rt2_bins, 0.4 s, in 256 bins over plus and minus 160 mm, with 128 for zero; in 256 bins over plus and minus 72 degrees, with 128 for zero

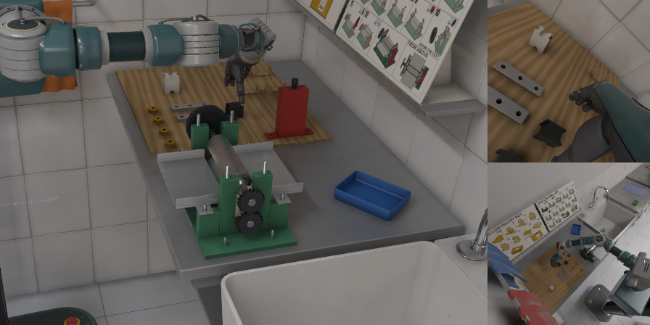R 621 139 937, -1 0 -100, 4 100 0, 96, tips 15 -12 123, 21 106 124, 4 106 125, -12 101 123, -29 101 104. Base. Camera -12 -1479 1739, 33 79 -51, 93 -35 6

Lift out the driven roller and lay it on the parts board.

0 122 115 137 128 128 126 43 128 139 129 128 119 129 128 118 128 128 118 128 128 123 131 128 128 128
